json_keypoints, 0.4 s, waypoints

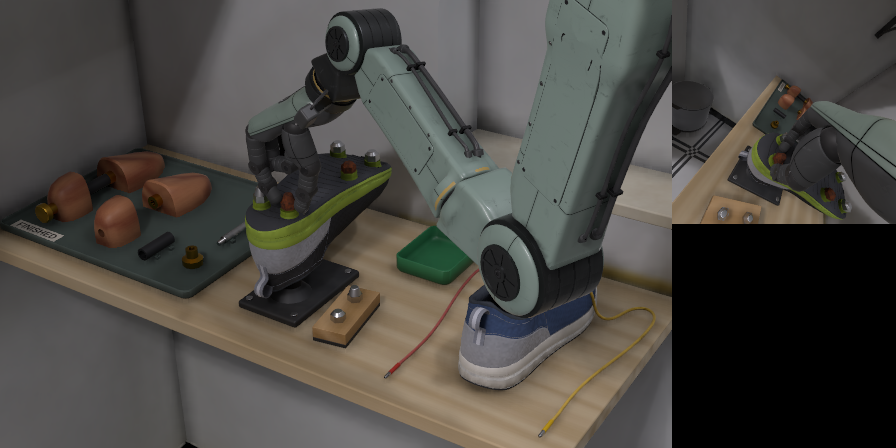R 577 -189 977, -1 -4 -100, 99 -10 0, 12, tips 20 34 148, 21 78 150, 8 53 83, -13 49 75. Camera -183 850 1647, 48 -73 -49, -85 -53 -4
{"arm": {"points": [577.8, -183.7, 1097.2, 561.0, -187.0, 977.3, 593.3, -190.4, 977.3], "thumb": [20.0, 34.0, 148.3], "index": [21.1, 77.9, 149.8], "middle": [8.1, 53.2, 82.8], "ring": [-13.3, 48.7, 75.1]}}

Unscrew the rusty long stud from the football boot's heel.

{"arm": {"points": [573.4, -193.7, 1096.4, 564.3, -178.8, 976.6, 589.6, -198.6, 976.5], "thumb": [19.7, 33.8, 148.3], "index": [20.6, 78.1, 149.7], "middle": [8.1, 53.3, 87.4], "ring": [-13.3, 48.6, 79.1]}}
